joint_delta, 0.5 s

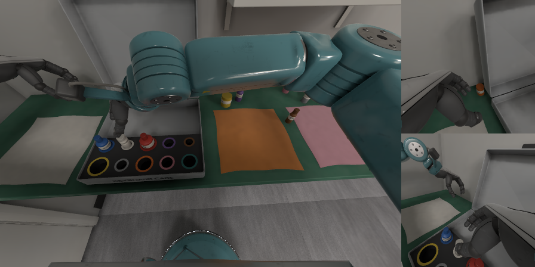R joints 115 3 -86 107 -120 60 -78, 445 201 125, -22 51 -83, 92 40 0, 42, tips 15 18 124, 21 75 125, 4 75 126. L joints 101 85 -71 102 97 -55 36, 583 393 122, 8 -49 -87, -99 -17 0, 53, tips 15 -13 124, 21 -81 125, 4 -81 126. Torso joints 114. Base. Camera 235 0 373, 59 0 -81, 0 -100 0

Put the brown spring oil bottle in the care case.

R501713515667532515475501t500499500i500500500m500500500 L500500500500499499501501t500500500i500500500m500500500 B500500500
